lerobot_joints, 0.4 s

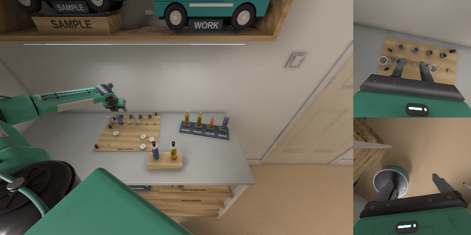R joints 12 78 -16 125 -102 94 -142, 413 -428 146, 0 0 -100, 0 -100 0, 110. L joints 82 93 -97 98 66 -52 -133, 519 689 136, 42 25 -87, 52 -85 0, 42. Torso joints 661. Base. Head 31 41. Camera 125 44 660, 64 38 -66, 51 -86 0
{"right_j1.pos": 11.7, "right_j2.pos": 77.6, "right_j3.pos": -16.2, "right_j4.pos": 125.2, "right_j5.pos": -102.3, "right_j6.pos": 93.5, "right_j7.pos": -142.2, "right_grip.pos": 100, "left_j1.pos": 81.7, "left_j2.pos": 92.5, "left_j3.pos": -97.4, "left_j4.pos": 97.9, "left_j5.pos": 66.1, "left_j6.pos": -51.8, "left_j7.pos": -132.7, "left_grip.pos": 38, "t1.pos": 661.1, "forward.pos": 0.0, "left.pos": 0.0, "turn_left.pos": 0.0, "pan.pos": 30.7, "tilt.pos": 41.4}

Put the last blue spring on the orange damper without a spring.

{"right_j1.pos": 11.7, "right_j2.pos": 77.6, "right_j3.pos": -16.2, "right_j4.pos": 125.2, "right_j5.pos": -102.3, "right_j6.pos": 93.6, "right_j7.pos": -142.2, "right_grip.pos": 100, "left_j1.pos": 79.7, "left_j2.pos": 93.7, "left_j3.pos": -98.0, "left_j4.pos": 94.7, "left_j5.pos": 67.1, "left_j6.pos": -48.1, "left_j7.pos": -135.2, "left_grip.pos": 38, "t1.pos": 661.1, "forward.pos": 0.0, "left.pos": -0.1, "turn_left.pos": 0.0, "pan.pos": 30.5, "tilt.pos": 41.4}
